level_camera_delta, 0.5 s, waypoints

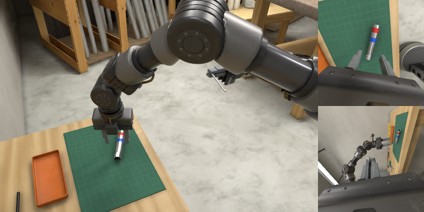R 182 487 812, -84 -13 -52, -17 99 2, 5. L -133 600 601, 0 99 14, 100 0 0, 52. Camera 668, 0 61 79, 100 0 0

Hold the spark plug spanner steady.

R500500500500500500496 L499516500500499499500
